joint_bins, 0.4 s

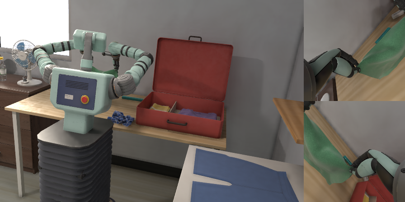R joints 118 38 -75 85 106 -98 99, 575 24 305, 0 0 -100, 99 11 0, 0, tips 11 37 102, 15 49 104, 3 47 103. L joints 103 77 -67 104 108 -91 76, 571 233 308, 0 0 -100, -100 6 0, 0, tips 14 -34 103, 18 -46 105, 3 -45 104. Torso joints 186. Base. Camera -1343 -736 748, 92 22 -31, 26 -96 8

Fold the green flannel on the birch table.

128 130 128 130 128 128 128 0 128 128 128 128 128 128 128 128 128 129 127 128 128 128 127 129 0 128 128 128 128 128 128 128 128 128 128 126 216 129
